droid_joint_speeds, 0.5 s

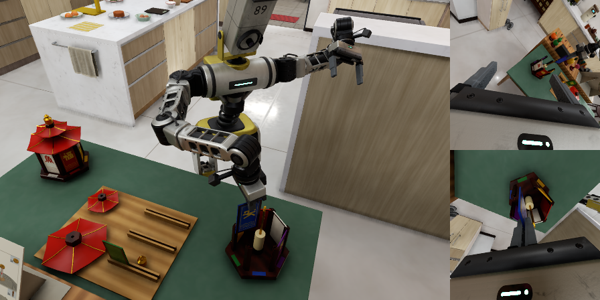R joints 92 27 -73 58 -89 100 122, 574 -181 310, -1 17 -98, -100 0 1, 3. L joints 109 105 -52 134 -64 79 39, 304 311 496, 74 -32 -59, -15 -94 32, 110. Torso joints 455. Base. Camera 1049 -472 953, -71 31 -63, 37 93 3

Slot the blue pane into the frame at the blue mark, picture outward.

[0.05, -0.40, -0.06, -0.63, -0.12, -0.15, 0.40, 1.00, 0.00, 0.00, 0.00, 0.00, 0.00, 0.00, 0.00, 0.00, 0.000, 0.000, 0.000, 0.000]
